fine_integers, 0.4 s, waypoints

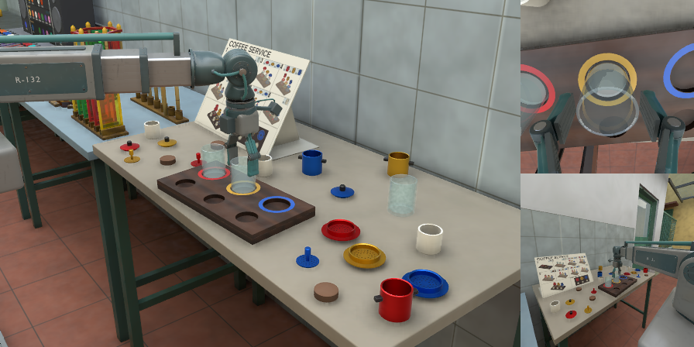R 594 -253 79, 0 0 -100, 0 -100 0, 68. Base. Camera -66 -1235 585, 53 74 -41, 81 -59 -2
59404,-25259,7924,31381,5,14,6826,0,0,0

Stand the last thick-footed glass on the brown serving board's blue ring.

62127,-28539,11971,31468,4,-6,7622,0,0,0
